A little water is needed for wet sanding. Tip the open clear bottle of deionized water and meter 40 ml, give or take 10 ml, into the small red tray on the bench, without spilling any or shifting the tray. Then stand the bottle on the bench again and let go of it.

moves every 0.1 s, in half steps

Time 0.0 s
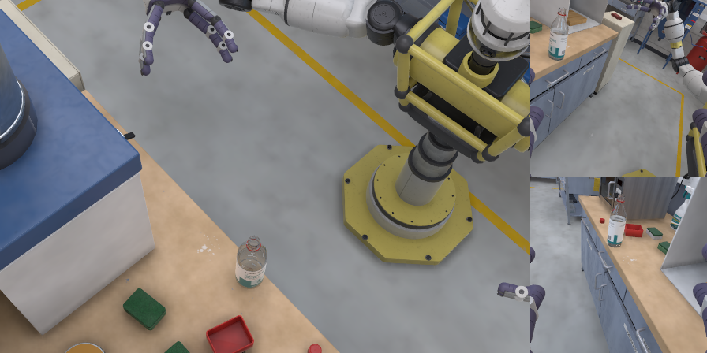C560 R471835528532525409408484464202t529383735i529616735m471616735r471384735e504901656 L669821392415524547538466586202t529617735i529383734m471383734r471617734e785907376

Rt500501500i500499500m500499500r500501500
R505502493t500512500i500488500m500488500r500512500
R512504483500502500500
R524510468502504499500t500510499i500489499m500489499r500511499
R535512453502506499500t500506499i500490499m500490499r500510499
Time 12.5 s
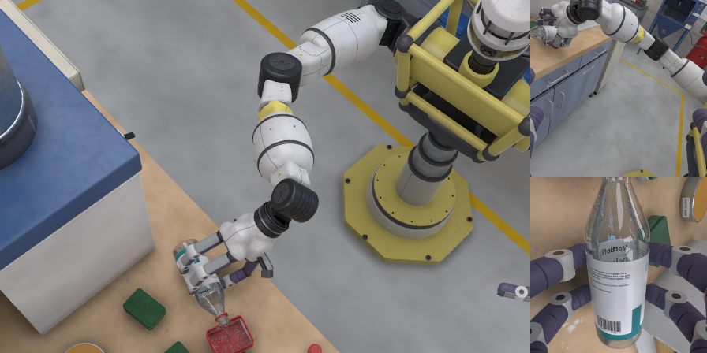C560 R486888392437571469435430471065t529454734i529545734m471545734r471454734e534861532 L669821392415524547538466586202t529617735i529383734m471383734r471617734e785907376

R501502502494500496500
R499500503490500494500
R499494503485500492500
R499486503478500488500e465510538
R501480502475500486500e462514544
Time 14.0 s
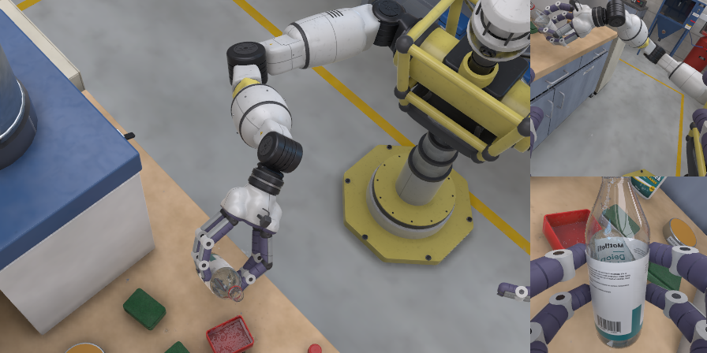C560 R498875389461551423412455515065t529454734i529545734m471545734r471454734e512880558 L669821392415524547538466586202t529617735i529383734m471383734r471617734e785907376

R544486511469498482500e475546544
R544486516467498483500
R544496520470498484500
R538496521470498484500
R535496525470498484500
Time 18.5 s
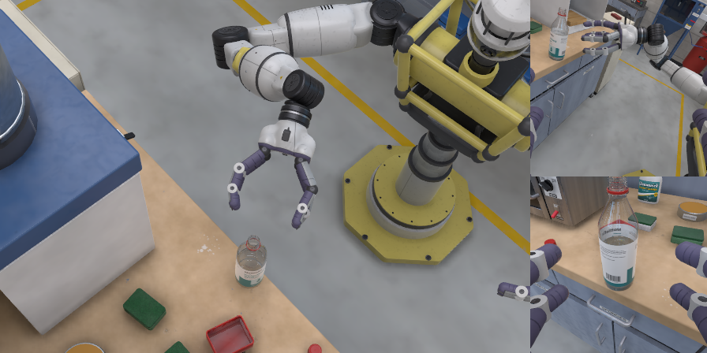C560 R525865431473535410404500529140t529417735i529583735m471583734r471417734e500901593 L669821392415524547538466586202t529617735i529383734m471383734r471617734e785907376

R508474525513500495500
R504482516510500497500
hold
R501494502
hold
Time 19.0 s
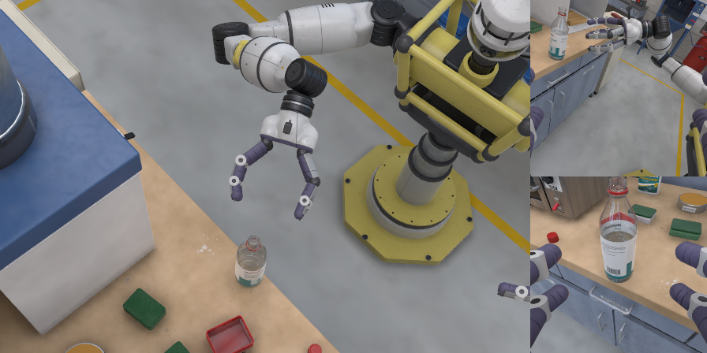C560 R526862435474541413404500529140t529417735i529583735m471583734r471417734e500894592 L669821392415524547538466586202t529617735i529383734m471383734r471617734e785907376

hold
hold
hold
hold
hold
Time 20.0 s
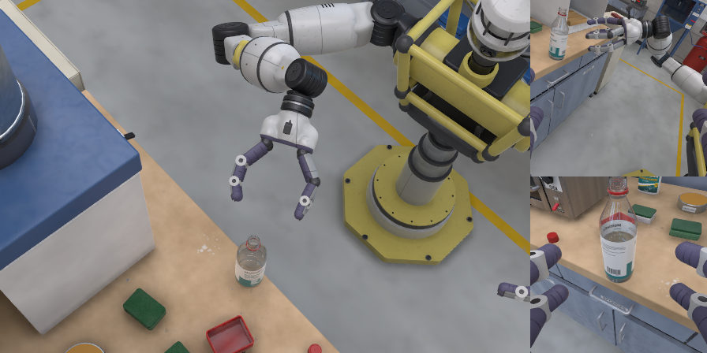C560 R526862434474541413404500529140t529417735i529583735m471583734r471417734e500894592 L669821392415524547538466586202t529617735i529383734m471383734r471617734e785907376

hold
hold
hold
hold
hold
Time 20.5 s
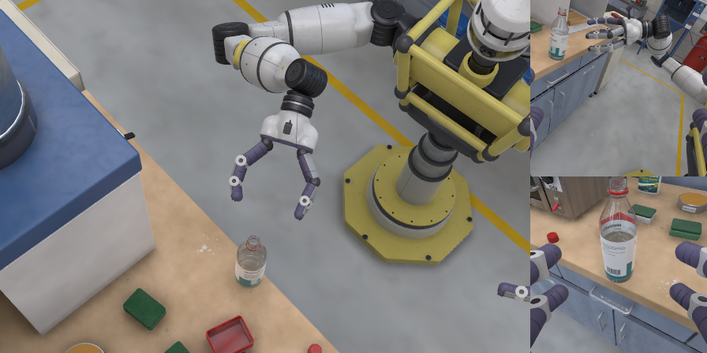C560 R526862434474541413404500529140t529417735i529583735m471583734r471417734e500894592 L669821392415524547538466586202t529617735i529383734m471383734r471617734e785907376

done
